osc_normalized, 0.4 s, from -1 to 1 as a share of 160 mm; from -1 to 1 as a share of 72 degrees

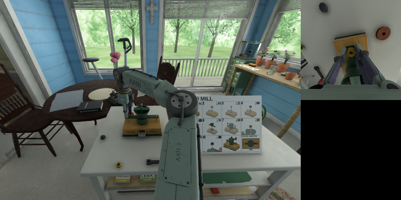R 803 217 126, 0 0 -100, 100 -4 0, 24. Base. Camera 246 11 551, 86 10 -50, 12 -99 0

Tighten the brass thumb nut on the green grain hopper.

[0.000, 0.000, 0.000, 0.000, 0.000, 0.003, 0.44, 0.000, 0.000, 0.000]
